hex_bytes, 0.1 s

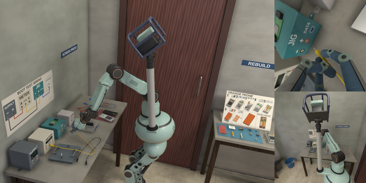R -414 1147 1606, -62 76 18, 74 65 -21, 16, tips 0 26 110, 12 3 144, -9 1 144. Base. Camera 2006, 3 43 90, 100 -8 0

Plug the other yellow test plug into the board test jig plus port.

7FF7F88528037E07E9FF1800800800800800800800800800800800800
